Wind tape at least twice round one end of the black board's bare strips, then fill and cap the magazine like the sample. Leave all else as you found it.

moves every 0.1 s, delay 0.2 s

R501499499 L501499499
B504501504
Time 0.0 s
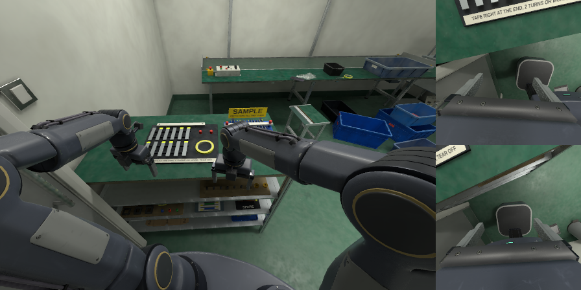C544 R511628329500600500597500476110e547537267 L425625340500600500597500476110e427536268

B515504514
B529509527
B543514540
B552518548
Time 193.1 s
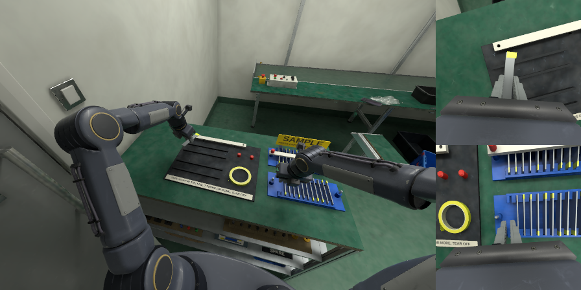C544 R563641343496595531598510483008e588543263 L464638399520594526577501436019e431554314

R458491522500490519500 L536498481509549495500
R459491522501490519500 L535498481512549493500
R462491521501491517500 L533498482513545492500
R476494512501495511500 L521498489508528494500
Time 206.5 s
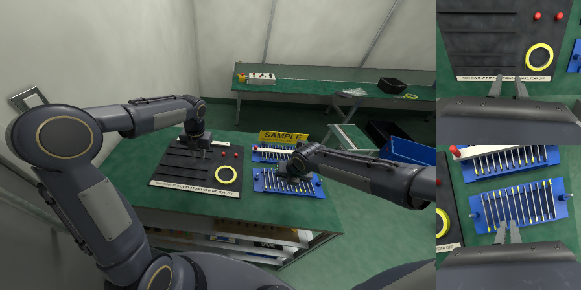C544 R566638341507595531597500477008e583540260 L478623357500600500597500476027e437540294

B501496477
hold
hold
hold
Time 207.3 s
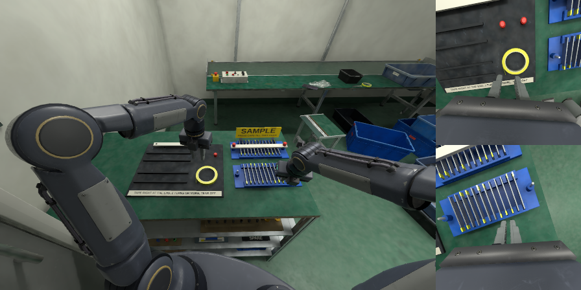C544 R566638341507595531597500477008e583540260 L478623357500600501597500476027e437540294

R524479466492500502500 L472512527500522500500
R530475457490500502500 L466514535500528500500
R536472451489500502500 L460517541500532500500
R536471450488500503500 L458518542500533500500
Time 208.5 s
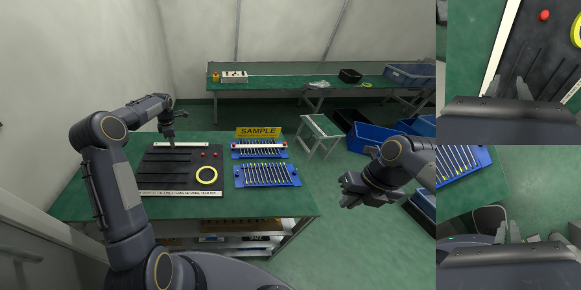C544 R594615303499600501597501476008e580536228 L439641397500600500523500403036e428563322

L492503509501508500500
L496501504501504501500
L498500502
L499499500500501500500
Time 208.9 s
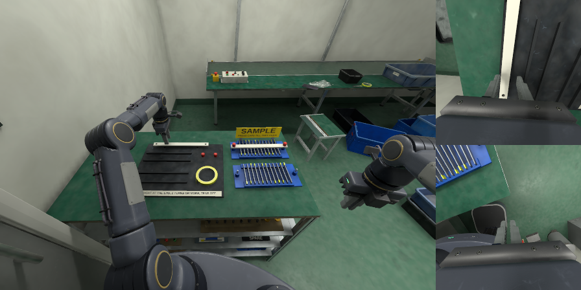C544 R594615303499600500597501477008e580536228 L431644405501600500501500400036e427572328

hold
hold
hold
hold
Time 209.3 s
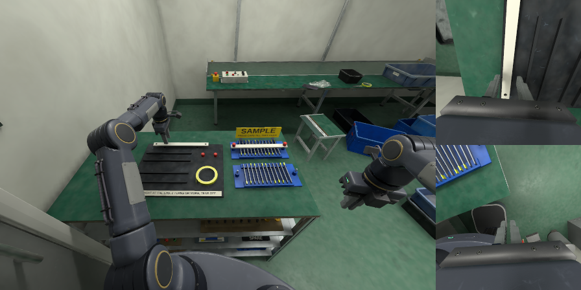C544 R594615303500600500597500477008e580536228 L431644406500600500499500400036e427573329

hold
L501499499
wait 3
L502506500
L504512501
L504515501
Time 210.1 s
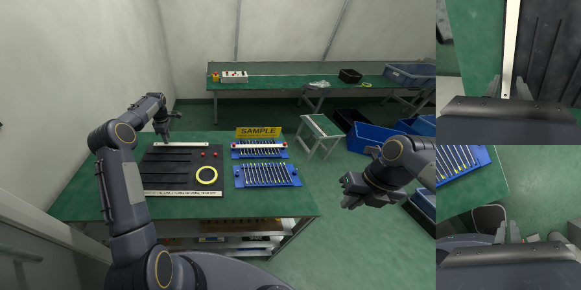C544 R594615303500600500597500477008e580536228 L431644406500600500499500400036e427573329

L502513500
L501512499
L500510499501499500464
L500506499
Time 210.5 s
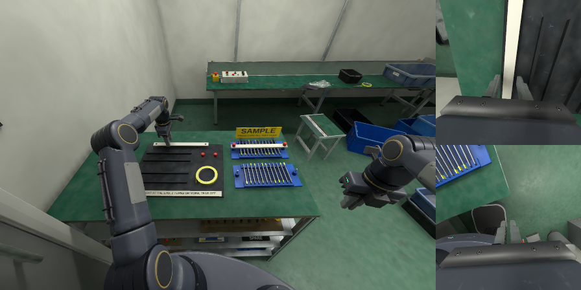C544 R594615303500600500597500477008e580536228 L432649407500600500499500400036e428575330

hold
hold
hold
hold
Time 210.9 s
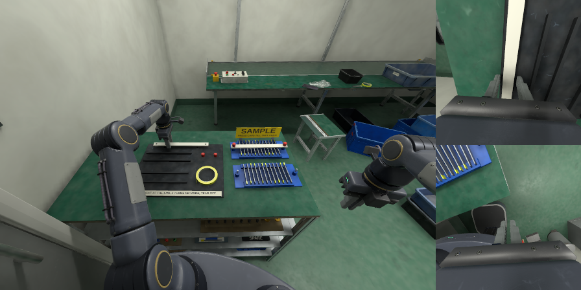C544 R594615303500600500597500477008e580536228 L432653407500600500500500400036e427575330

L501497499
L501487499
L502474498
L512466493
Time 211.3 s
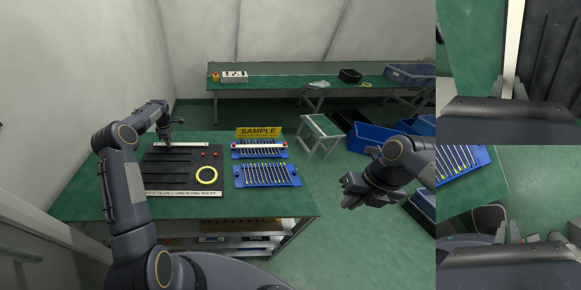C544 R594615303500600500597500477008e580536228 L432653407500600500500500400023e427575330

L525467487
L543477480
L555490475
L560498471499500500500
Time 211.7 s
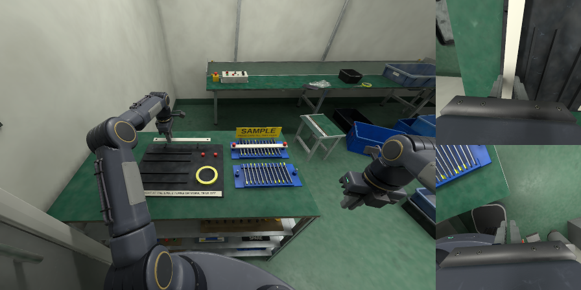C544 R594615303500600500597500477008e580536228 L437642404500600501500501400023e429569327

L559499472
L559499472500499500500e515488494
L560499472
L561500471
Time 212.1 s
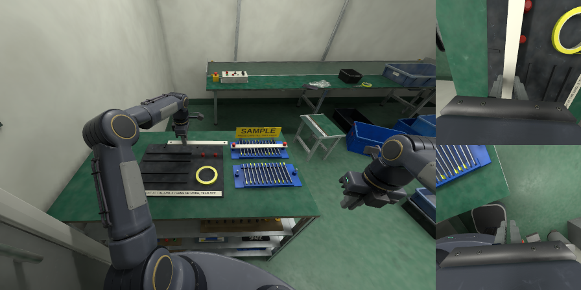C544 R594615303500600500597500477008e580536228 L460639394500600500500500400023e436560322

L559500472
L559499472500499499500
L561499471
L559499472
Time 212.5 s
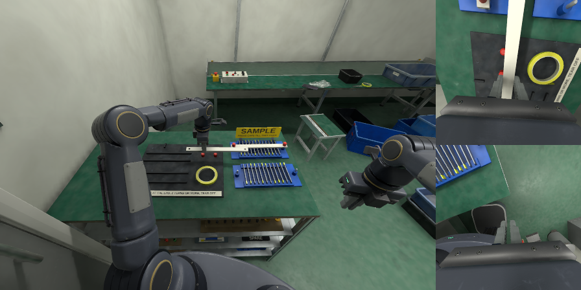C544 R594616303500600500597500477008e579536228 L485640383499600500501500400023e444556321

L560499471
L559499472
L559499473500499499500
L557500473
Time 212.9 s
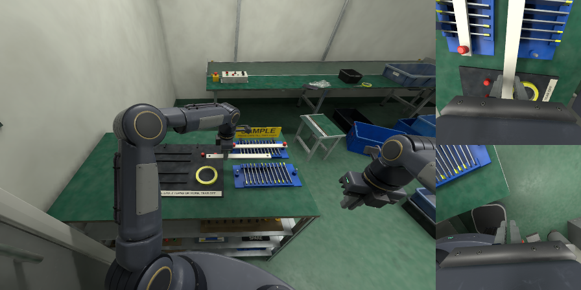C544 R594616303500600500597500477008e579536228 L510640371499600500502500400023e456555321

L551500475
L536503482
L519506490
L506507497
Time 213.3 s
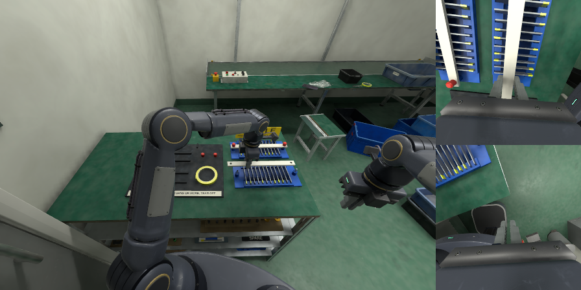C544 R594616303499600500597501477008e579536228 L533640361500600500503500400023e470557320

L501506498
L499503499
L499501500
L499500500
